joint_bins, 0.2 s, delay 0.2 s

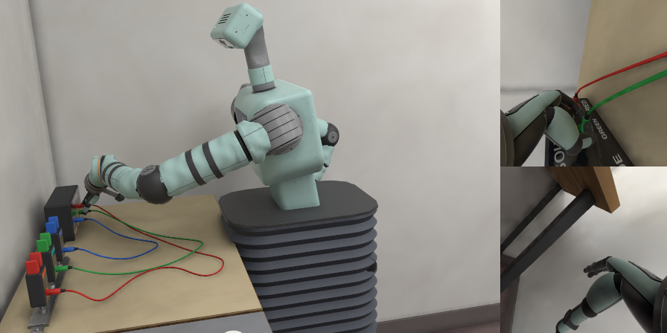R joints -56 19 -23 106 -85 -57 150, 63 -337 622, 32 -27 -91, 70 -58 42, 81, tips 13 -10 103, 18 89 104, 3 90 105. L joints 78 11 -63 66 63 -50 -16, 589 -152 847, 57 0 -82, 0 100 0, 2, tips 17 -29 90, 16 -49 92, 5 -38 53. Torso joints 204. Base. Camera 345 1391 1358, -17 -95 -26, -98 19 -5

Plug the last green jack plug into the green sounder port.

128 128 128 128 128 128 128 255 128 128 128 128 128 128 128 128 128 129 127 128 125 130 129 126 0 128 128 128 128 128 128 128 128 128 128 128 128 128
